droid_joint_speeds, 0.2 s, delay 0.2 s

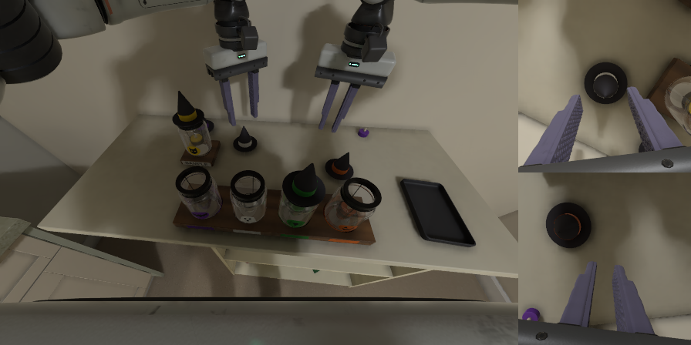R joints 121 30 -116 83 117 -84 66, 520 -182 1029, 1 1 -100, 36 93 1, 22. L joints 111 5 -109 53 118 -89 77, 566 44 1025, -1 -3 -100, -53 85 -1, 58. Torso joints 346. Base. Head 0 52. Camera 145 -1 1308, 61 0 -79, 0 -100 0

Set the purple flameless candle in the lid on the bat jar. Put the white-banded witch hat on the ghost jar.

[-0.19, 0.11, -0.07, -0.62, -0.08, -0.04, -0.99, 0.83, 0.01, 0.01, 0.00, 0.02, 0.00, 0.01, 0.03, 0.54, -0.006, 0.000, 0.000, 0.00, 0.00, 0.00]
